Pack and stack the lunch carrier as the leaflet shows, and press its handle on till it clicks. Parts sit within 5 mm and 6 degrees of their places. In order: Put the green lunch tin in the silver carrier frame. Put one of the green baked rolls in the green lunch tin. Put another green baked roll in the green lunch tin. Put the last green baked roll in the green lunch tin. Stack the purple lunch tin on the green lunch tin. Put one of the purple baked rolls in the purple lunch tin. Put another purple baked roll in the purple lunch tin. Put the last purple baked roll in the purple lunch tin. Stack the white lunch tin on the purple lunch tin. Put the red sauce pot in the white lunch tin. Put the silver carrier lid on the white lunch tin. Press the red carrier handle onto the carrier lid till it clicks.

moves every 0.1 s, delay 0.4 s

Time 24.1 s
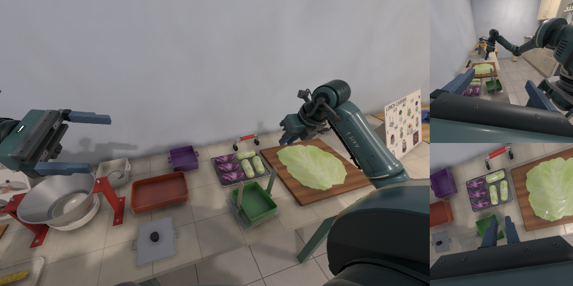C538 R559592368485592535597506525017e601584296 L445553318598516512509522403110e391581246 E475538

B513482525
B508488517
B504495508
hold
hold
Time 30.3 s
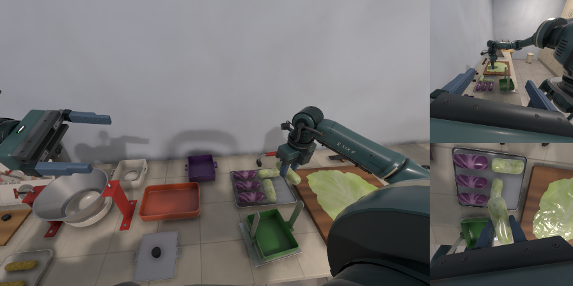C538 R562613353501600503588497548033e611568296 L445553318598516512509522403110e391581246 E475538

R490486486500481499500e505480501
R490491486500481499500
R490495486500481500500
R490499486501481500500
R490502486501481500500
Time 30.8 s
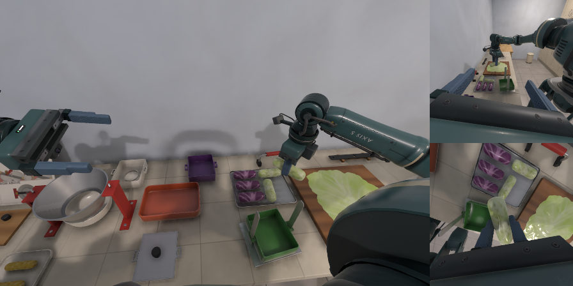C538 R556602345501600505567495575033e614557297 L445553318598516512509522403110e391581246 E475538

R490503486500481499500
R490504486500481499500
R490504486501481500500
R490504485501480500500
R490504486500481500500
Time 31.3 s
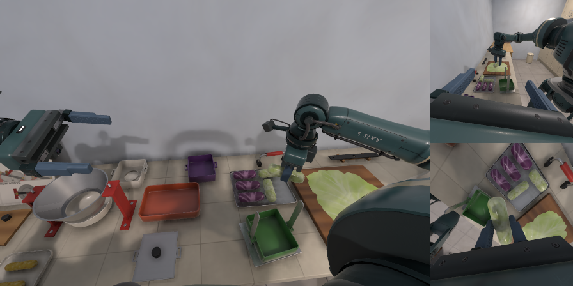C538 R552601339501600507540494591033e615554296 L445553318598516512509522403110e391581246 E475538

R489504486500481500500
R490504486501481499500
R490504486501481499500
R492503489500485500500
R494502492500489500500
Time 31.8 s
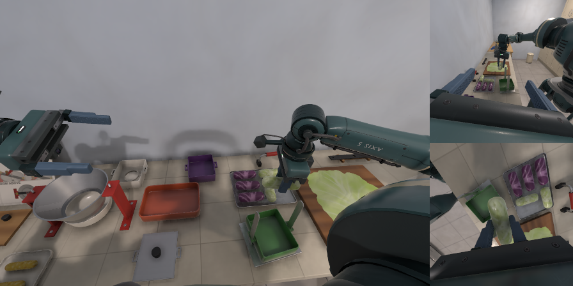C538 R546603331499600507503493600033e615556296 L445553318598516512509522403110e391581246 E475538

R497501495500494500500
hold
hold
hold
R503510504500500500500
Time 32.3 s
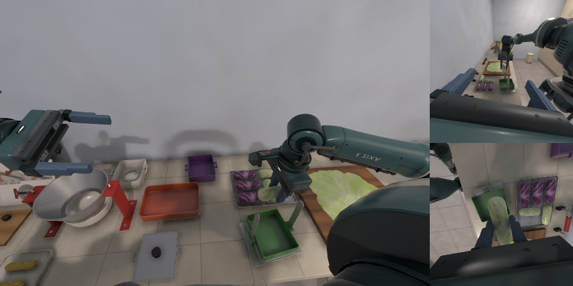C538 R542605325498600508477492597033e614558297 L445553318598516512509522403110e391581246 E475538

R506521506
R505531505
R503535502
R501538501
R500539500
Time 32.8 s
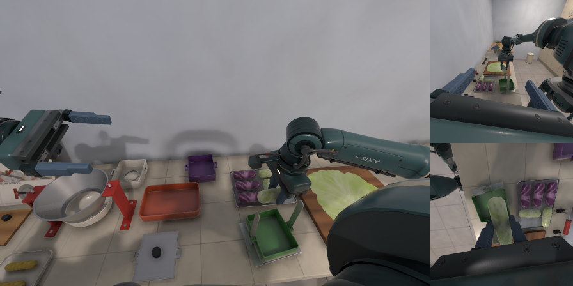C538 R543609326498600508475492597033e615557296 L445553318598516512509522403110e391581246 E475538

R499539500
R500537500
R500531500
R500523499
R499512500
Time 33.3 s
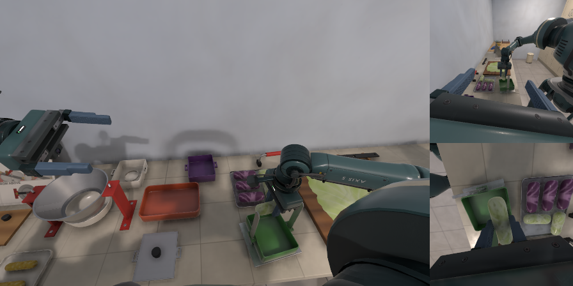C538 R544627327498600508475492597033e614564294 L445553318598516512509522403110e391581246 E475538

R500504500
hold
hold
hold
R500499500
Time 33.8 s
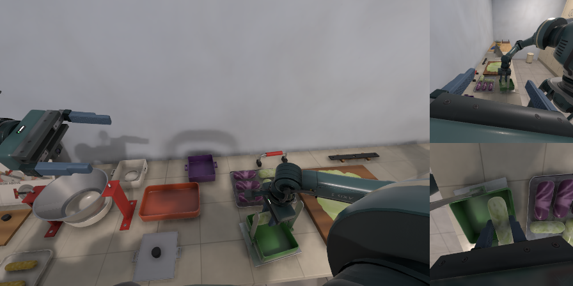C538 R544639327498600508475492597033e612572291 L445553318598516512509522403110e391581246 E475538

R500498500
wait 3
R501509501
R501518501
R501524500
R501524500
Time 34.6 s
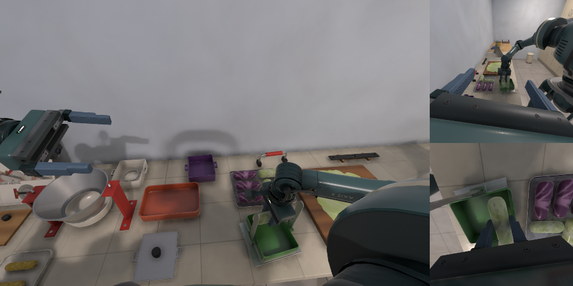C538 R544639326498600508475492597033e612571291 L445553318598516512509522403110e391581246 E475538

R500520500e496514494
R500515500500500500508
R500507500
R500502500
hold
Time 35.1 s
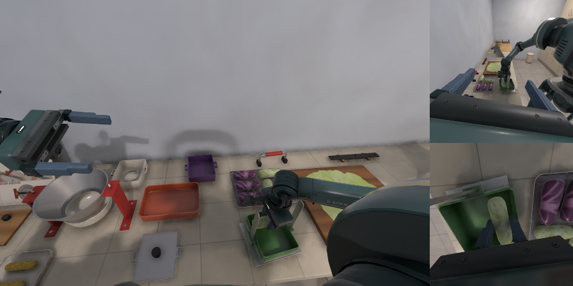C538 R544647327498600508475492597033e611575290 L445553318598516512509522403110e391581246 E475538

hold
hold
R500486500
R499471501501501501500
R497463505502503503500
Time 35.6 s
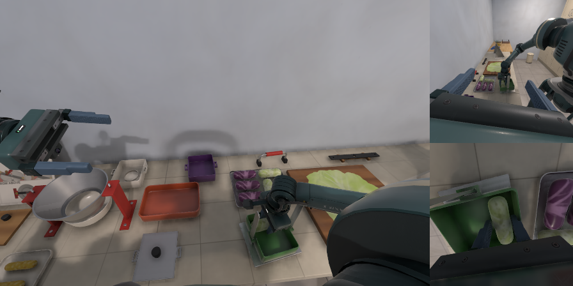C538 R544651327498600508475492597041e610578289 L445552318598516512509522403110e391581246 E475538

R495465510502506505506
R492475516502510509500
R489485521503513511500
R488490523504514512500
R488491524504514513500
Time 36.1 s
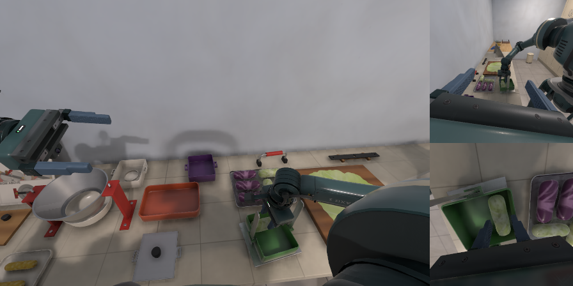C538 R543641328496599510477490597041e612573290 L445552318598516512509522403110e391581246 E475538

R490492524504515512500
R492493523504516511500
R495494522503517509500e496512495
R498496521501518508500
R502499518499518506500
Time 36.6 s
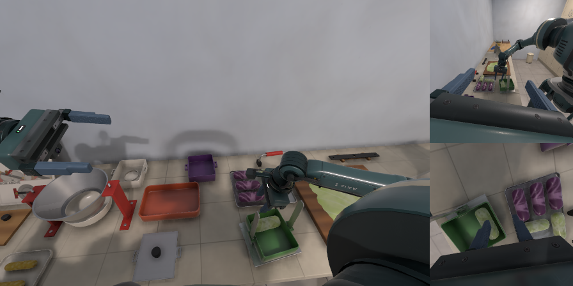C538 R538632339479596519504482598047e613570290 L445552318598516512509522403110e391581246 E475538

R506501516499518504500
R508502514498519503500
R508503513497519502500
R508503513497519502500
R508503512497519502500
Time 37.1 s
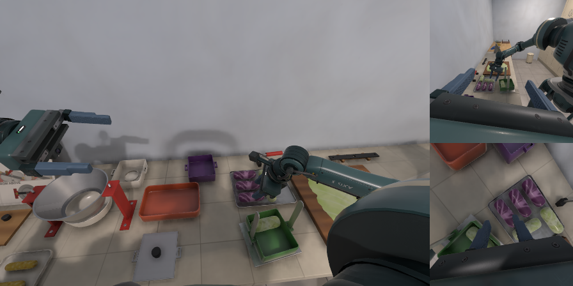C538 R536630349473592528534482592047e611575289 L445553318598516512509522403110e391581246 E475538

R508502511497519502500
R508502510497519502500
R508502510496519502500
R507503510496519502500
R507503510497519502500
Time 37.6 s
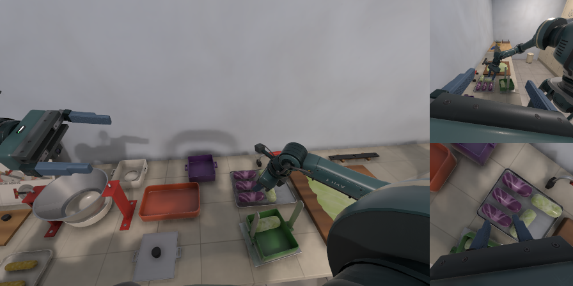C538 R541632356479592532564489576047e608581288 L445553318598516512509522403110e391581246 E475538

R507503509497519502500
R507502509497519502500
R506502509497518502500
R507502509497518502500
R507502509497519502500
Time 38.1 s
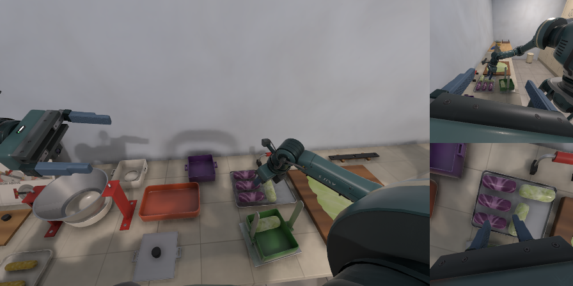C538 R545633362487594532588496547047e603586290 L445553318598516512509522403110e391581246 E475538

R507502508497519502500e488510504
R506502508497519502500
R506502508496519502500
R507502508496519502500
R506502508497519503500
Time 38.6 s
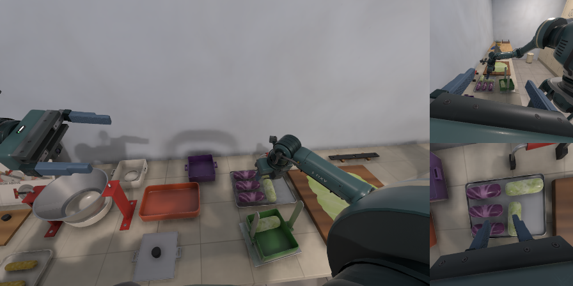C538 R548634366494595530599502515047e598590292 L445553318598516512509522403110e391582246 E475538

R506502508497519502500
R506502508497519502500
R507502508497519502500
R506502508497519502500
R506502508497519502500
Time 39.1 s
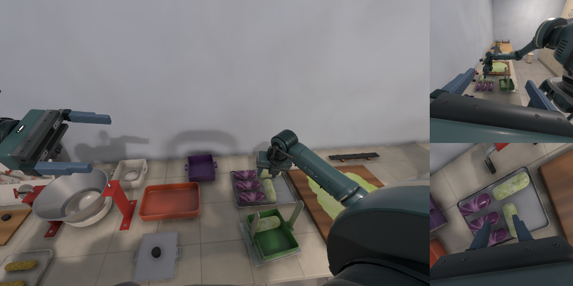C538 R552635370499597525598506480047e592593295 L445553318598516512509522403110e391581246 E475538

R506502509497519502500e495496510
R506503509496519502500e496495510
R507502509496518502500e495495510
R506503508497518503500e497493510
R507502509497519502500e496493510
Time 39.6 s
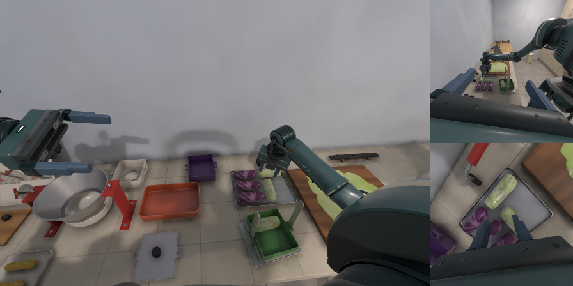C538 R554636374502598519587508451047e588595298 L445553318598516512509522403110e391581246 E475538

R507502509497519502500
R506503510497519502500
R507503510497519502500e495493512
R508503511496519502500e495491512
R509502511497519503500
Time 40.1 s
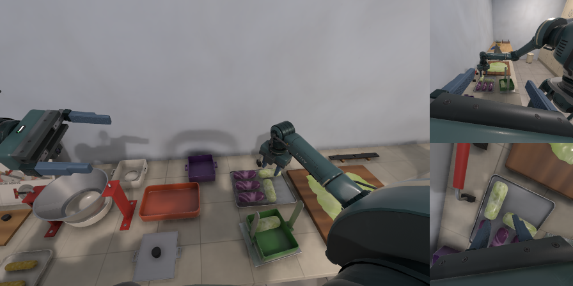C538 R558638379504599511562506422047e585592305 L445553318598516512509522403110e391581246 E475538

R507503512497519503500
R508502512497518502500
R507502510497515501500
R505502507498511501500
R502501504
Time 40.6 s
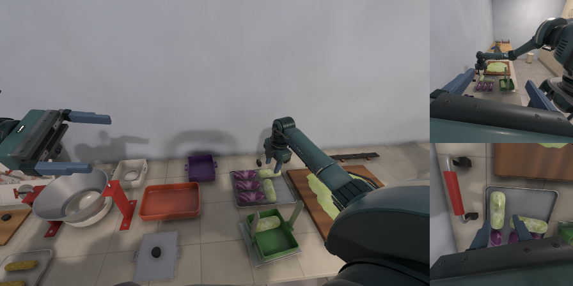C538 R561639384502600504536503407047e582589309 L445553318598516512509522403110e391581246 E475538

R501500502
hold
hold
hold
hold
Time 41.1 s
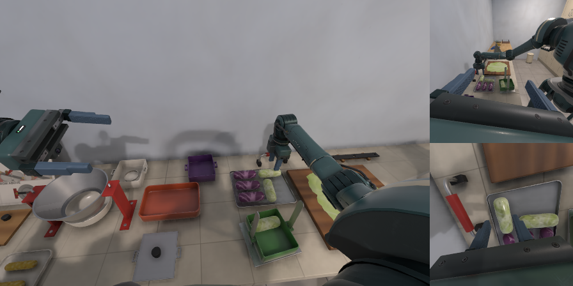C538 R564640388500600500513500401047e577586314 L445553318598516512509522403110e391581246 E475538

R495508497
R491517495
R491523495
R496523498
R499522499
R500519500
R499511500
hold
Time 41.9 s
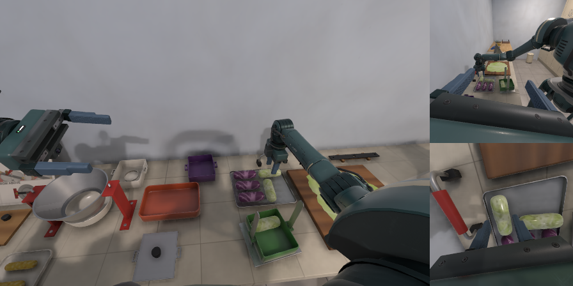C538 R562647387500600500513500401047e575589313 L445553318598516512509522403110e391581246 E475538

hold
R501500500500501500497
R501500500500501500496
hold
R500500500500500500497
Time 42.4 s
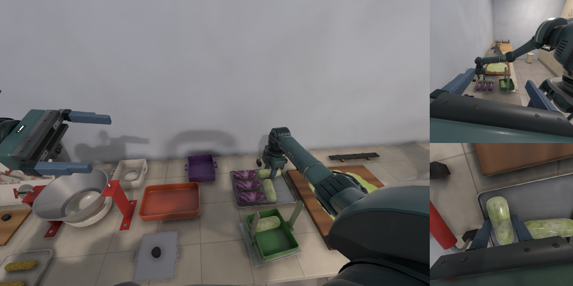C538 R561653386500600500513500401047e574590313 L445553318598516512509522403110e391581246 E475538

hold
R500500500500500500497
hold
hold
hold
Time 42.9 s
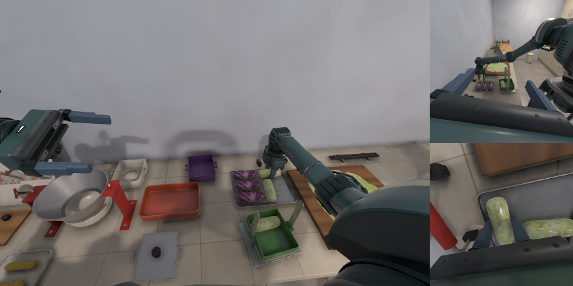C538 R562654386500600500512500401040e574590313 L445553318598516512509522403110e391581246 E475538

R500500500500500500497
R500500500500500500496
hold
hold
R500487500
R499474500
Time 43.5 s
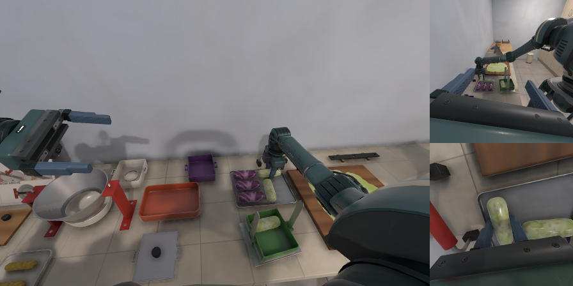C538 R562653386500600500512500401035e574590313 L445553318598516512509522403110e391581246 E475538

R500463500
R500460499e513489502
R500464500e512488503
R500473500
R500486500
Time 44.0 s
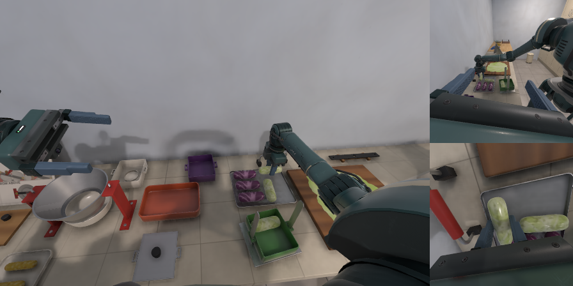C538 R561647386500600500512500401034e575589313 L445553318598516512509522403110e391581246 E475538

R500494500
hold
hold
hold
hold
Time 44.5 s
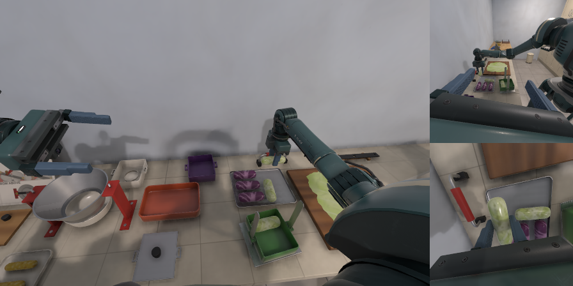C538 R562633386500600500512500401034e580585314 L445553318598516512509522403110e391581246 E475538

hold
R500501500
hold
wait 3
B497505500
B491512500
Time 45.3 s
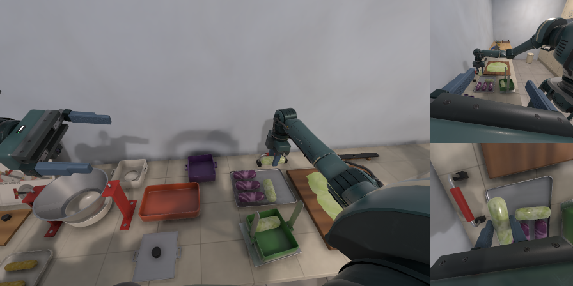C538 R562633386500600500512500401034e580585314 L445553318598516512509522403110e391581246 E475538

B484521500
B480527501
B477531501
B477532501
B478530500
B482524500
B487517500
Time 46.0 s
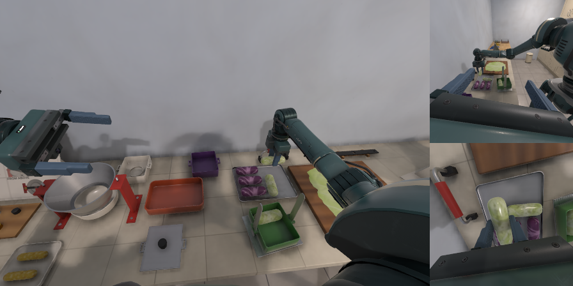C538 R561633386500600500512500401034e579585312 L445553318598516512509522403110e390581244 E475538

B494509501
hold
hold
hold
hold
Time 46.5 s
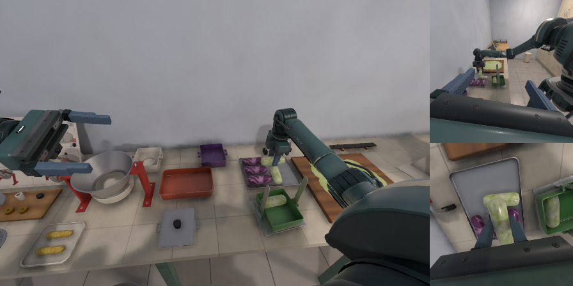C538 R562633387500600500512500401034e580585314 L445553318598516512509522403110e391581246 E475538

hold
hold
hold
R497498487
R493496473e521506482
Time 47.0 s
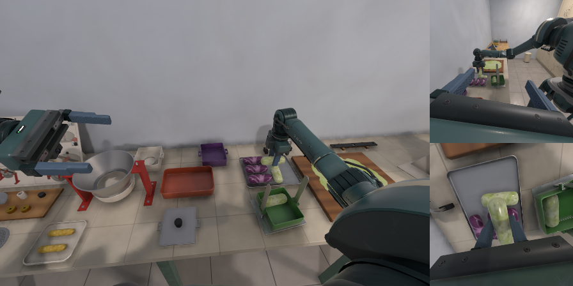C538 R562633386500600500512500401034e580585314 L445553318598516512509522403110e391581246 E475538

R490495460501499500500e530505475
R489495453501498500500
R489496448
R491498447501497501500
R495502447501496501500
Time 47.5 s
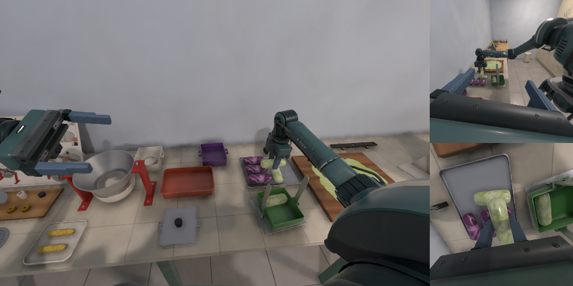C538 R559632377500600501513501401034e587586307 L445553318598516512509522403110e391581246 E475538

R499507448502496501500
R505512450502495501500
R509515454503494501500e524496457
R510514464503495500500e518496463
R507511474502497500500
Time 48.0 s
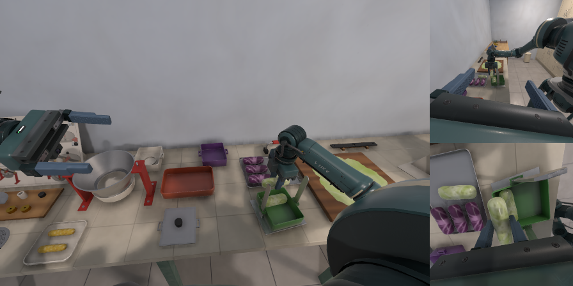C538 R556632351499600505518505402034e602588290 L445553318598516512509522403110e391581246 E475538

R504506487
R501502495
hold
hold
hold
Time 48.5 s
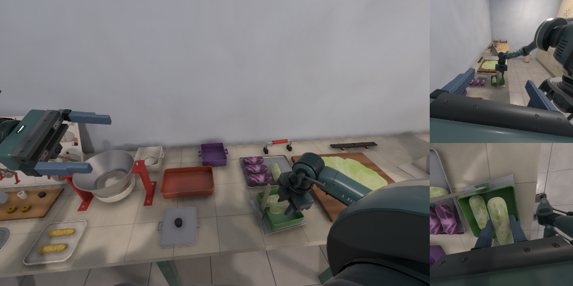C538 R560638334498600509524509403034e610586274 L445553318598516512509522403110e391581246 E475538

hold
R501500501
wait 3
R501507501
R501516503
R501523502
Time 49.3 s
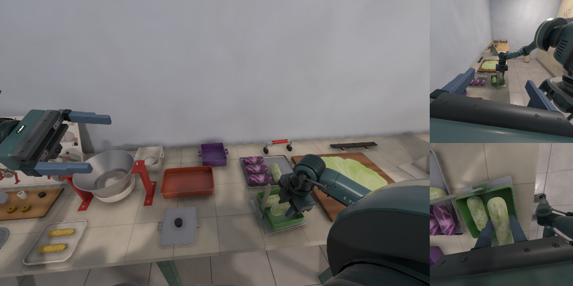C538 R560638334498600509524509403034e611586273 L445553318598516512509522403110e391581246 E475538

R500524501
R500519500
R500513500500500501507
R500507500
R500503499500500500500
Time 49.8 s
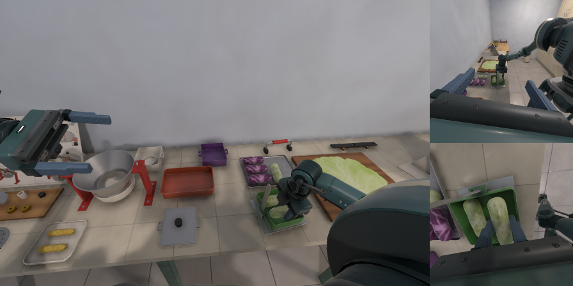C538 R560647335498600508525509403034e609588272 L445553318598516512509522403110e391581246 E475538

hold
hold
hold
hold
R500489500
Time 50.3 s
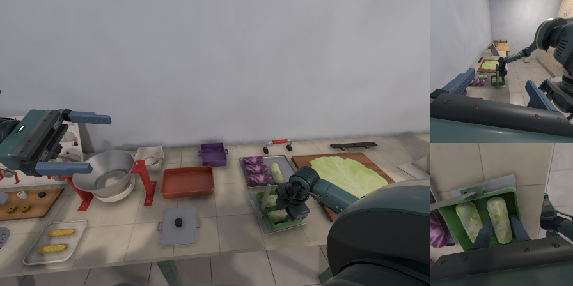C538 R560650335498600509525509403041e608589272 L445553318598516512509522403110e391581246 E475538

R500479500
R500475500
R500479503
R497489515502500501500
R493498526505500501500
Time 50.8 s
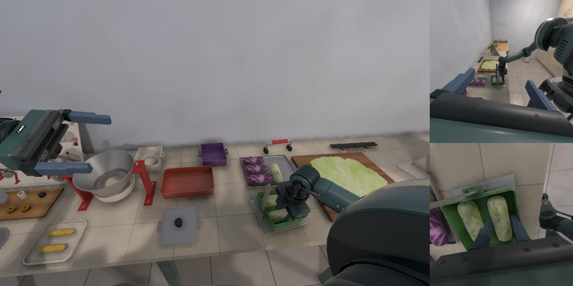C538 R560646335498600509525509403041e609588272 L445553318598516512509522403110e391581246 E475538

R494502520
R498501508
R500500501
R500500500501500501460
hold
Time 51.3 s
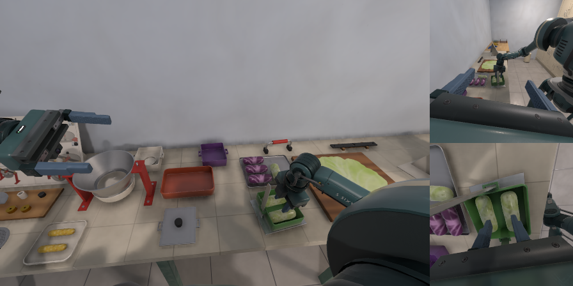C538 R558641342497599513524513404041e608588277 L445553318598516512509522403110e391581246 E475538

R500500500500500500500
hold
hold
hold
hold
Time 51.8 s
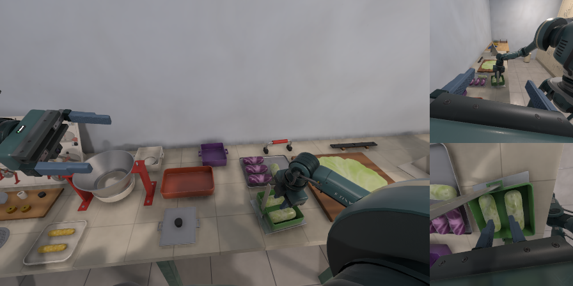C538 R558641342496599514524514404022e608588277 L445553318598516512509522403110e391581246 E475538

hold
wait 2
R500510501
R500519503
R500523502
R500520501
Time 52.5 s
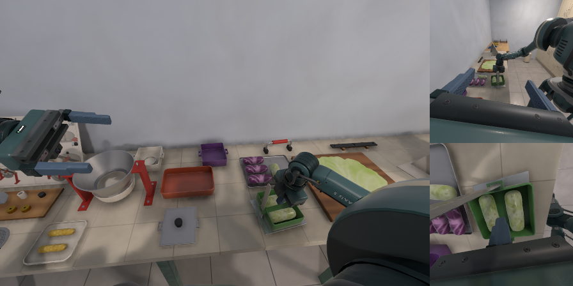C538 R558641342497599514524514404000e608588277 L445553318598516512509522403110e391581246 E475538

R500515499
R500509498500500500522
R501504498
hold
hold
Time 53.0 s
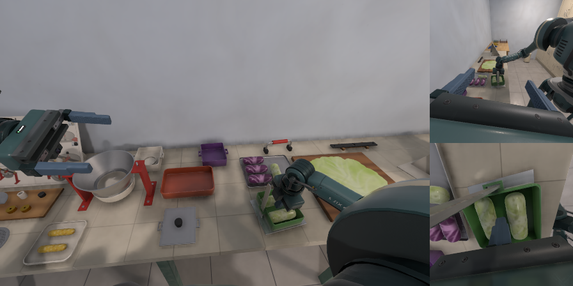C538 R558650343497599513524514404000e606591276 L445553318598516512509522403110e391581246 E475538

hold
hold
hold
hold
R500485500
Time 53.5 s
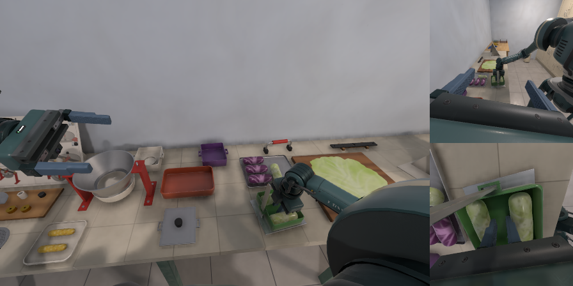C538 R559652342497599513525514404022e606591275 L445553318598516512509522403110e391581246 E475538

R500470501
R501459505500496499500
R502456509500491499500
R503458516500486498500
R505464520500483497500
R505469522500481497500
